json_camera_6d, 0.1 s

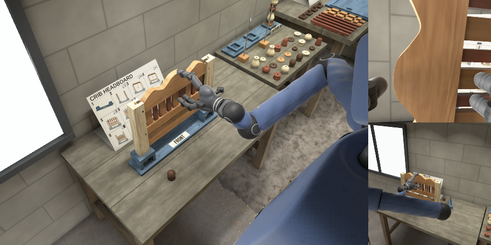R -6 -148 1231, -71 -42 57, 9 74 67, 107, tips 0 -65 177, 15 65 178, -15 64 178. Base. Camera 1889, 1 -68 -74
{"arm": {"position": [-0.006, -0.148, 1.231], "rotation": [0.701, -0.523, 0.485, 0.090, 0.740, 0.667], "gripper": 0.107, "thumb": [0.000, -0.065, 0.177], "index": [0.015, 0.065, 0.178], "middle": [-0.015, 0.064, 0.178]}, "base": [0.000, 0.000, 0.000]}

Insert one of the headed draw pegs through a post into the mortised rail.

{"arm": {"position": [0.005, -0.140, 1.223], "rotation": [0.705, -0.520, 0.482, 0.088, 0.739, 0.668], "gripper": 0.108, "thumb": [0.000, -0.066, 0.176], "index": [0.015, 0.065, 0.178], "middle": [-0.015, 0.064, 0.178]}, "base": [0.000, 0.000, 0.000]}
